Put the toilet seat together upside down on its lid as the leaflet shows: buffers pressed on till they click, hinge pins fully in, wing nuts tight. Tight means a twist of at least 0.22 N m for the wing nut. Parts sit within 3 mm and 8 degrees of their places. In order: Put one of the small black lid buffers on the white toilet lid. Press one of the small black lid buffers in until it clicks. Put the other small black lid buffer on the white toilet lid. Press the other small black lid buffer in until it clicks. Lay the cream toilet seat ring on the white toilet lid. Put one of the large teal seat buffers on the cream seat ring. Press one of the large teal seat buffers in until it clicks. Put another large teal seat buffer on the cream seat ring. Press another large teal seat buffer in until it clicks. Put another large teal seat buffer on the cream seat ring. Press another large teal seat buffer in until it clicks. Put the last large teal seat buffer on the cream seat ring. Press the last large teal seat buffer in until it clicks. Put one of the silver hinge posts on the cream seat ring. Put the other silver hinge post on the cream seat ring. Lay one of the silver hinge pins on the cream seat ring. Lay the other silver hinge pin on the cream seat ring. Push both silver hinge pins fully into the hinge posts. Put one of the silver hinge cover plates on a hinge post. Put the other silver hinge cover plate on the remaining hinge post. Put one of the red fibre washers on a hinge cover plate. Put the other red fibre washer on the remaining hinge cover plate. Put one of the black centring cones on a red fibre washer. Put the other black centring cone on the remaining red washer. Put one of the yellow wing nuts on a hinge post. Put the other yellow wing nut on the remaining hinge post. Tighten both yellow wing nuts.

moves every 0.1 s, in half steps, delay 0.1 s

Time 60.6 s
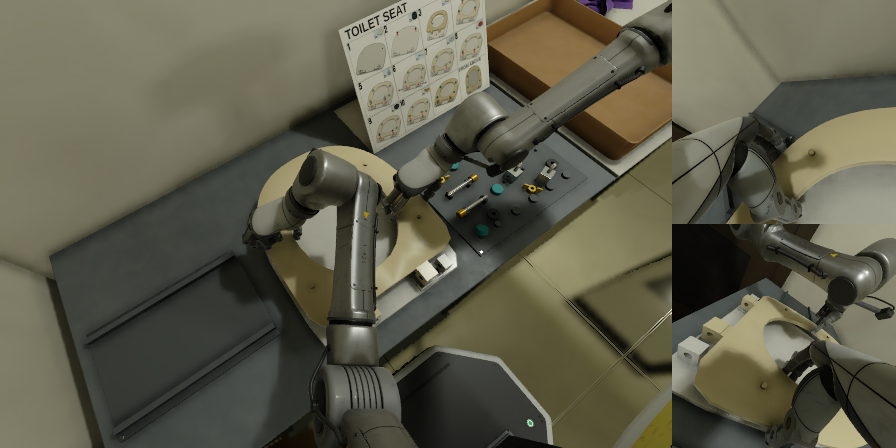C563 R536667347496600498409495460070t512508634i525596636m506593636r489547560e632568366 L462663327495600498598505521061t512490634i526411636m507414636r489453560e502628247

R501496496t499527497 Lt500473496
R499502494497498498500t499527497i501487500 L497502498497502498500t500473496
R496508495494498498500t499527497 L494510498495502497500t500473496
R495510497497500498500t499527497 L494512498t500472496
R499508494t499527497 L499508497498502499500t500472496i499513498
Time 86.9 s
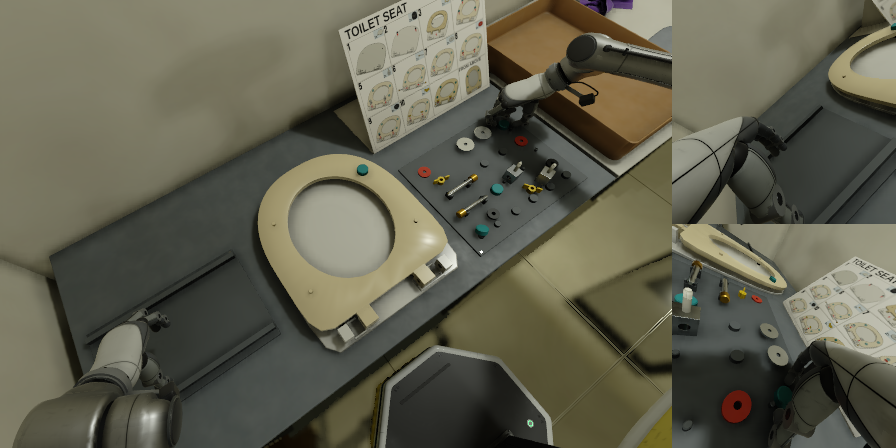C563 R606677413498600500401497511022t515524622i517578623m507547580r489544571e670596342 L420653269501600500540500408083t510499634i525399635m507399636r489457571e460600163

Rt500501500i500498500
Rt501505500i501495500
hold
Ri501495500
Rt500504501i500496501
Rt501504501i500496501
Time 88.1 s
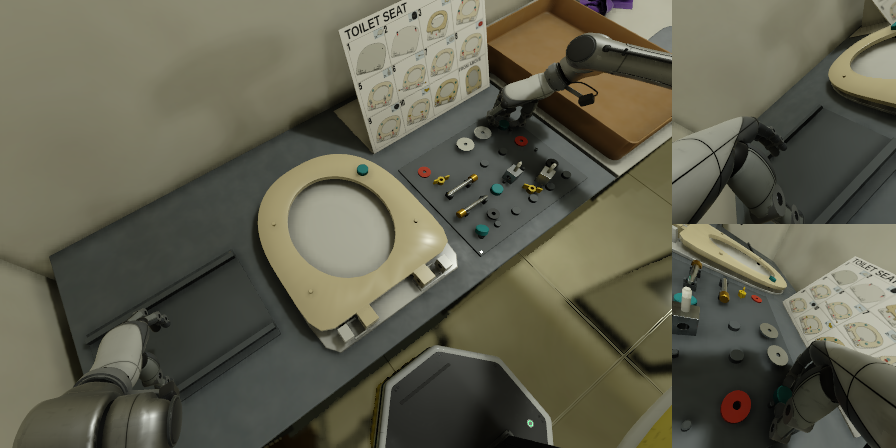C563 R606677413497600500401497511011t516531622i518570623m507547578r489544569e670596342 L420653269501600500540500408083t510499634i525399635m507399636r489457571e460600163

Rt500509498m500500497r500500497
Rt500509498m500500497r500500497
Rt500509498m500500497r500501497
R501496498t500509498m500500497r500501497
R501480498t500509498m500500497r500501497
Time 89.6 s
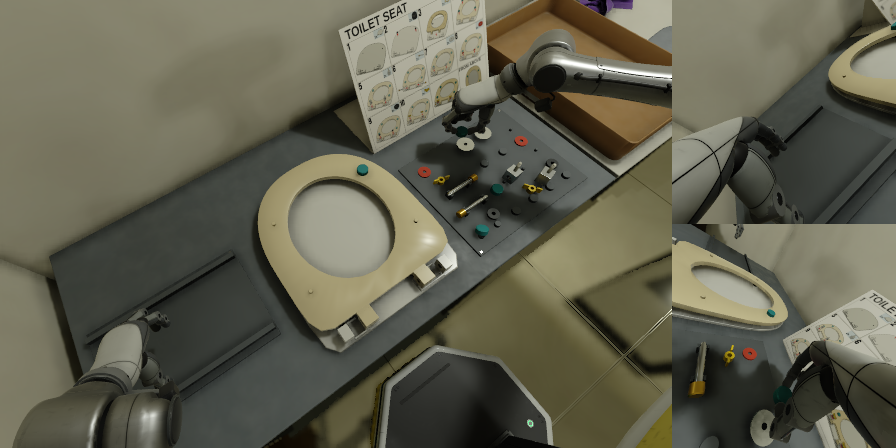C563 R565662393498600500401498511012t517531622i518570623m507548568r488547560e662600344 L420653269501600500540500408083t510499634i525399635m507399636r489457571e460600163

R389484439t500509498
R390486442t500509498
R390488442t500509498
R390490442t500509497
R391492443t500509497
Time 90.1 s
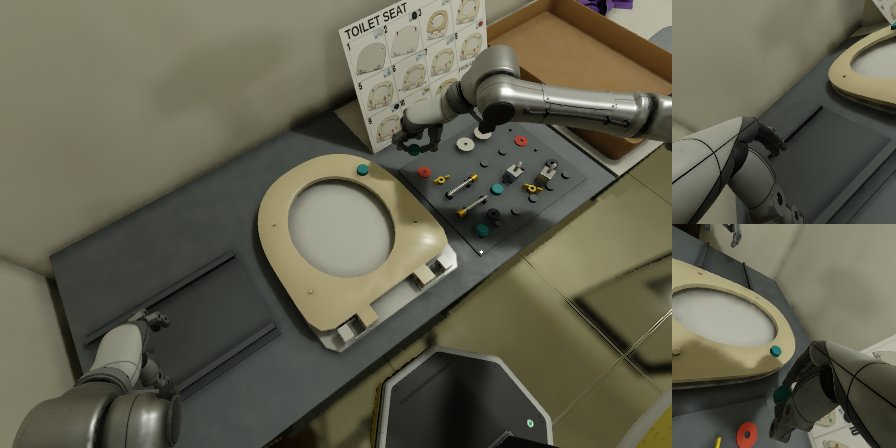C563 R537659378498600500401498511012t517531622i518570623m507548568r488547560e644607344 L420653269501600500540500408083t510499634i525399635m507399636r489457571e460600163

R391494440t500509497
R391496440t500509498
R390498442t500509498
R391500443t500509498
R393502441t500509497
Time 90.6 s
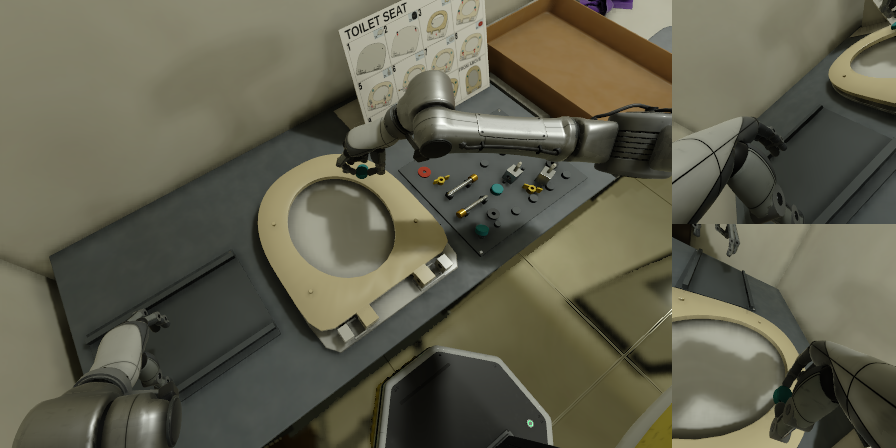C563 R502658361498600500401498511012t517531622i518570623m507548568r488547560e611613339 L420653269501600500540500408083t510499634i525399635m507399636r489457571e460600163

R393504441t500509497
R391504443t500509497
R391506443t500509498
R396512443t500509498
R402520448t500509498
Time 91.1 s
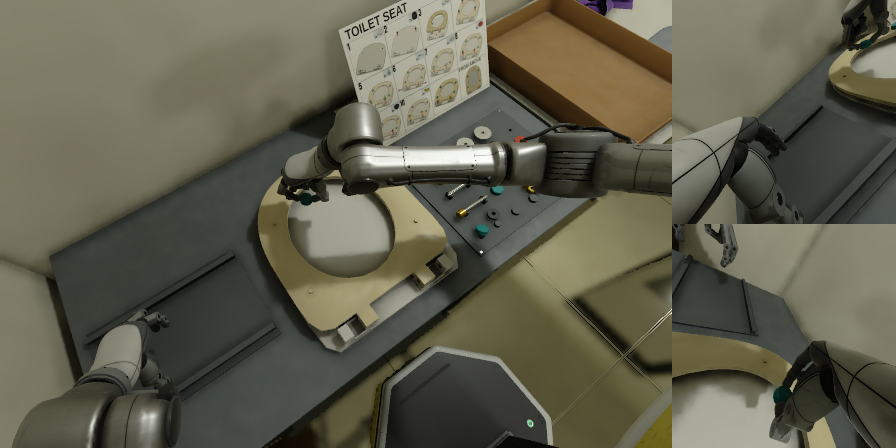C563 R471660345498600500401499511012t517531622i518570623m507548568r488547560e581610328 L420653269501600500540500408083t510499634i525399635m507399636r489457571e460600163

R434526465t500509497
R469528481t500509497
R493520495t500509497
Rt500509498
R506498502502500501500t500509498
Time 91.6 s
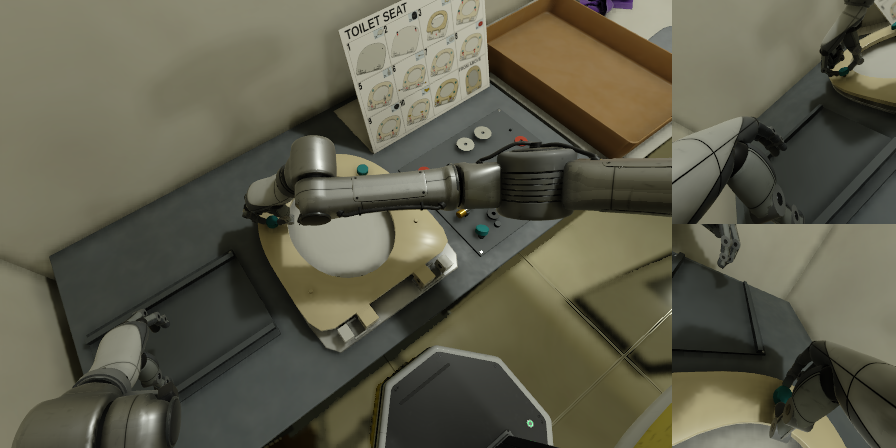C563 R458666338498600500401498511012t517531621i518570623m507548568r488547560e571607321 L420653269501600500540500408083t510499634i525399635m507399636r489457571e460600163

R504498501t500509498
Rt500509497
Rt500509497
Rt500509497
Rt500509498
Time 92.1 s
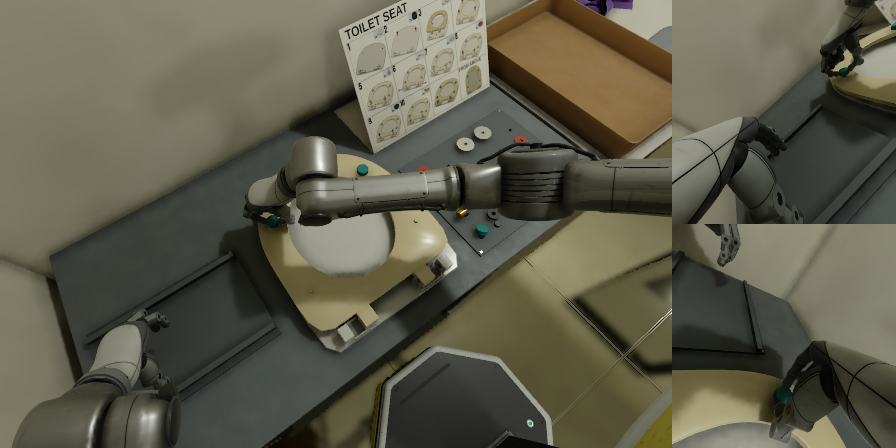C563 R459666338498600501401498511012t517531621i518570623m507548568r488547560e571608321 L420653269501600500540500408083t510499634i525399635m507399636r489457571e460600163

Rt500509498
Rt500509498
Rt500509497
Rt500509497
Rt500509497
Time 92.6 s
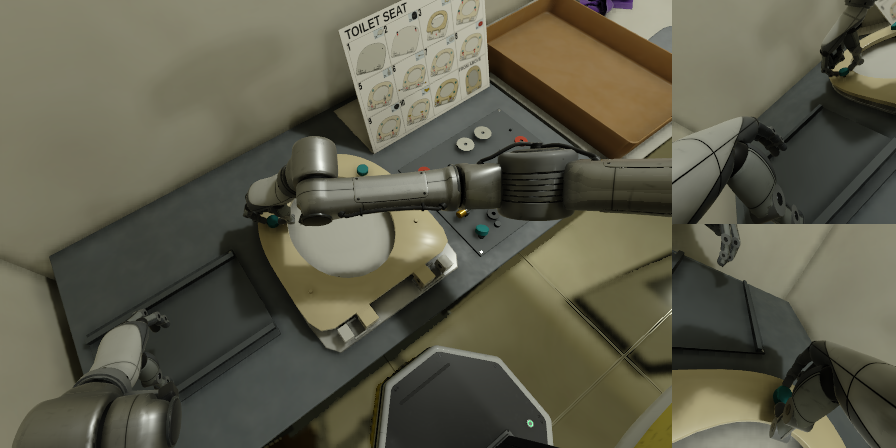C563 R459666338498600501401498511012t517531622i518570623m507548568r488547560e571608321 L420653269501600500540500408083t510499634i525399635m507399636r489457571e460600163

Rt500509498
R506498499t500509498
Rt500509498
Rt500509497
Rt500509497
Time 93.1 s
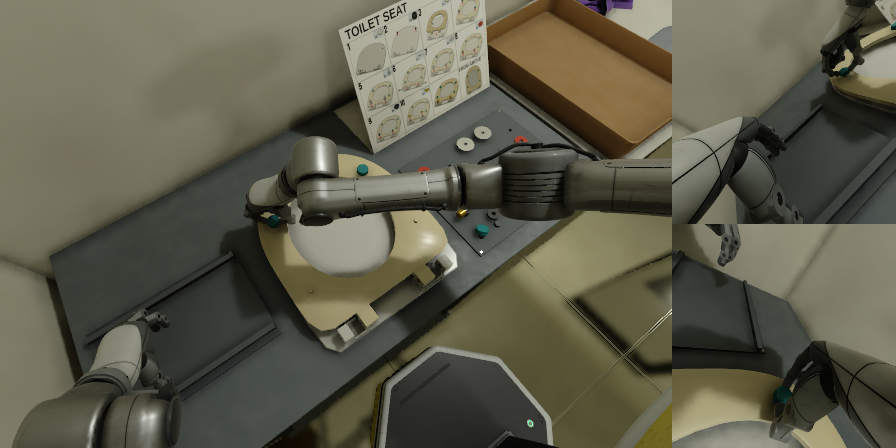C563 R459666338498600501401498511012t517531622i518570623m507548568r488547560e571608321 L420653269501600500540500408083t510499634i525399635m507399636r489457571e460600163

R502500501t500509497
R499504502t500509498
R498506499t500509498
R500506500t500509498e493490503
R501504498t500509497e496488509
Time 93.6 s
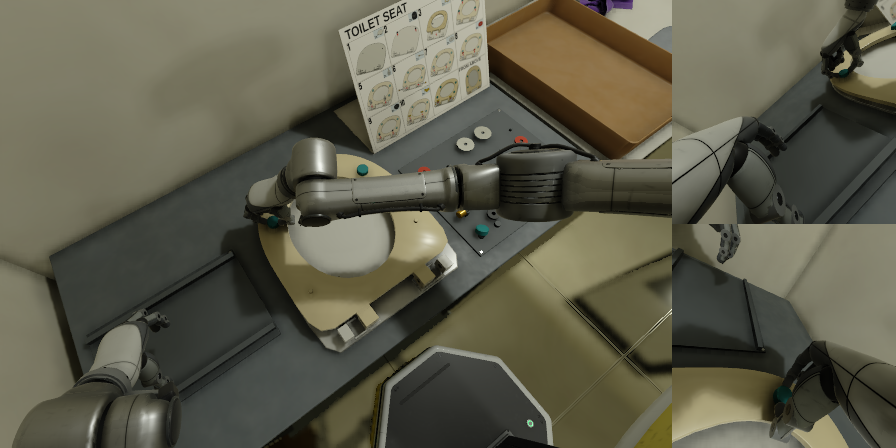C563 R458668338498600501401498511012t517531622i518570623m507548568r488547560e570607321 L420653269501600500540500408083t510499634i525399635m507399636r489457571e460600163

Rt500509497e497488508
R504500498499500502500t500509498
R501500498t500509498
R502498501t500509498
R503496502t500509497
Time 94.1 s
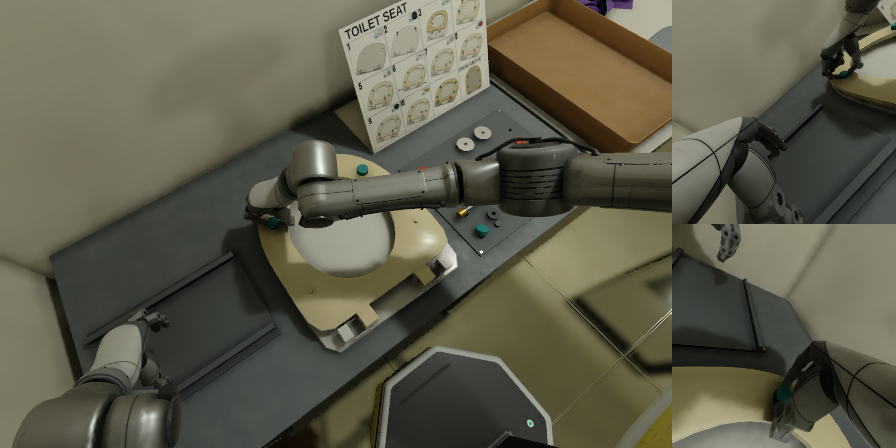C563 R458669339497600500401497511012t516531622i518570623m507548568r488547560e570606322 L420653269501600500540500408083t510499634i525399635m507399636r489457571e460600163

R506498502t501509497
R506498499t501509497
Rt501509498
R503500499t500509498
Rt500505499i500496499
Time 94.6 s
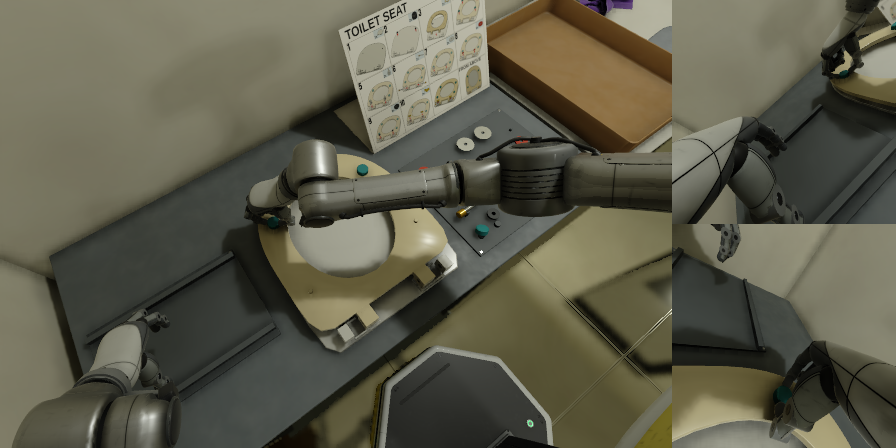C563 R458669339497600500401497511012t517531622i518570623m507548568r488547560e571606322 L420653269501600500540500408083t510499634i525399635m507399636r489457571e460600163

Rt500500499i500499500
Rt500499500i500501500
hold
Rt500499500i500501500
Rt500499500i500501500
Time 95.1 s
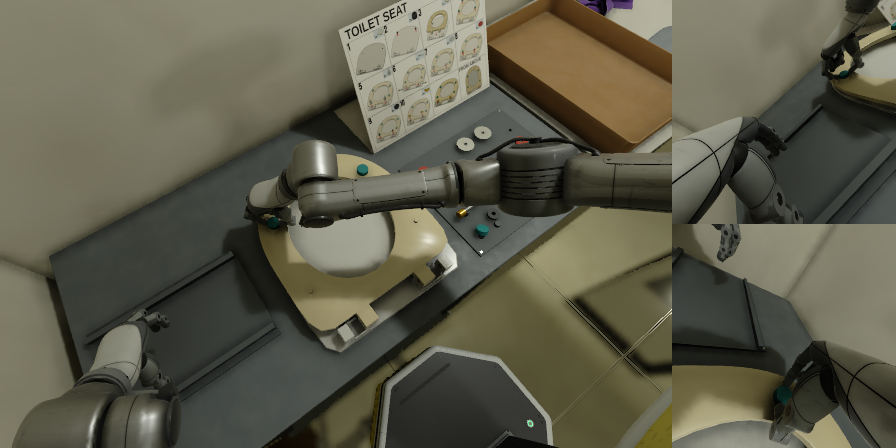C563 R458669339497600500401497511015t516529622i518572623m507548568r488547560e571606322 L420653269501600500540500408083t510499634i525399635m507399636r489457571e460600163

Rt499496500i499504500
Ri499504500
Rm500499503r500499503
Rm500499507r501497506
Ri500501500m500498508r501497507
Rt500499500m500500507r500498507
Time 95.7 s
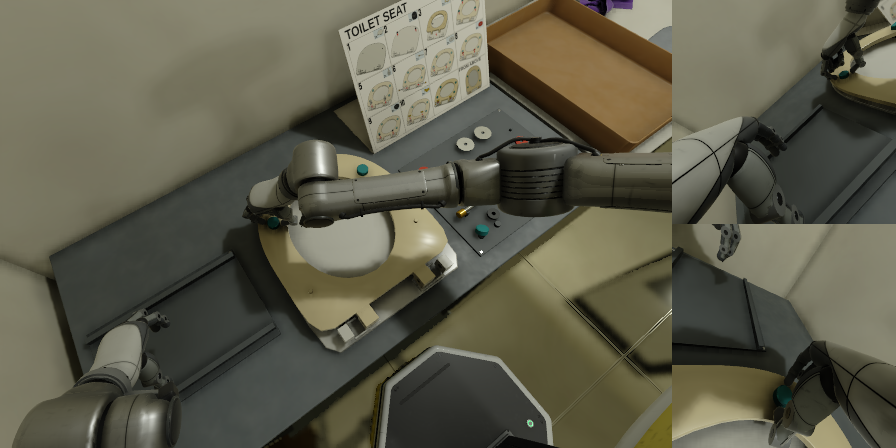C563 R458669339497600500401497511020t516526622i517576623m507547573r489545565e571606322 L420653269501600500540500408083t510499634i525399635m507399636r489457571e460600163

Rm500500505
Rr500500503
Rm500500502
R501488498
R501470498499500497500
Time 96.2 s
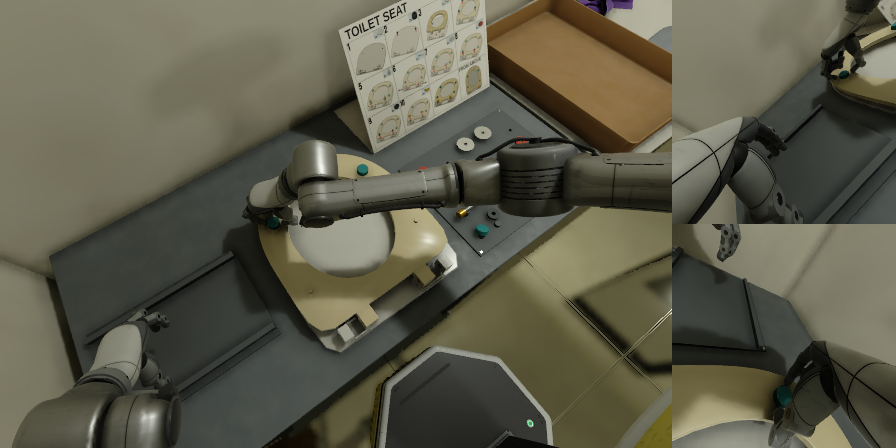C563 R458668339497600500401497511021t515525622i517577623m507547580r489544571e571606322 L420653269501600500540500408083t510499634i525399635m507399636r489457571e460600163

R492466502499500494500
R471482504e451456493
R467498502e449456487
R484508501e470474491
R500512500e486488495
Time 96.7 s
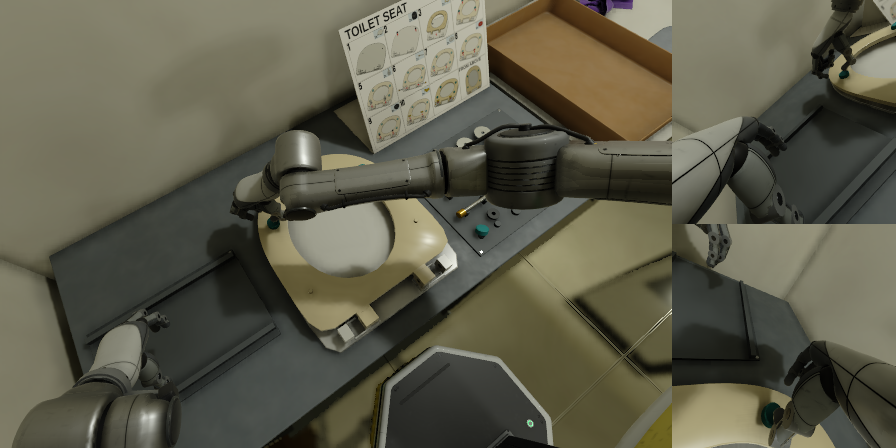C563 R452666339500600500401500511021t515525622i517577623m507547580r489544571e563598322 L419653269501600500540500408083t510499634i525399635m507399636r489457571e460600163

R506514502e491492496
R506516502t500500501e490494493
R504520501e491494492
R503520502t500499503e493496493
Re494500491
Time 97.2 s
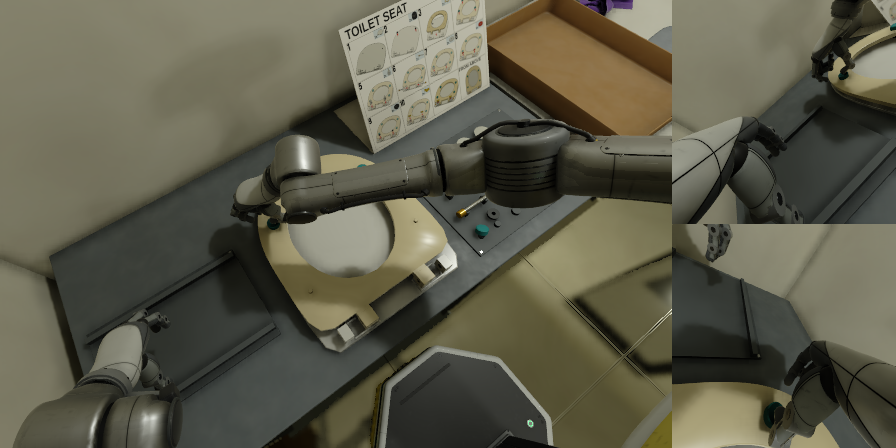C563 R452667339500600500401500511020t516525619i517577623m507547580r489544571e562596322 L420652268500600500540500408083t510499634i525399635m507399636r489457571e460600163

hold
R506518502t500499504
Rt500499505
hold
hold
R506494502t499498506e509496516
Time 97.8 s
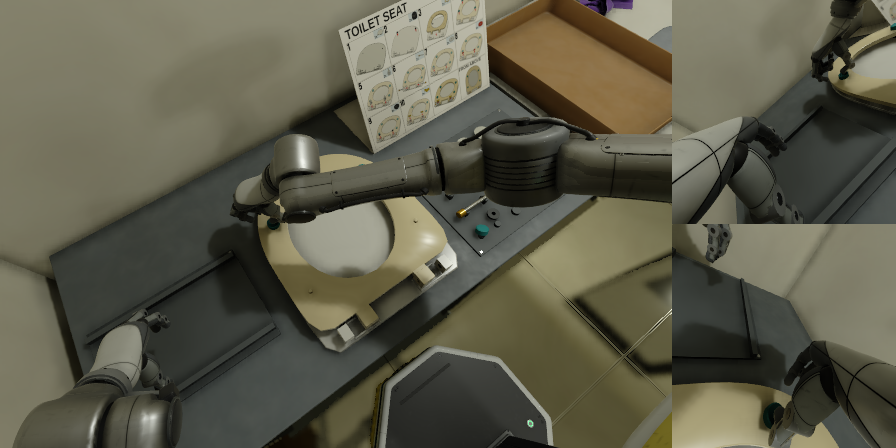C563 R452667339501600500401501511020t516525620i517577623m507547580r489544571e561596322 L420652268501600500540500408083t510499634i525399635m507399636r489457571e460600163

R514470505501502503500e525490541
R548458508501506503500t499497503
R589452512501510503500t500501498i500499500
R618464515499514502500t501500497i500501500
R627480519499514502500t500500497
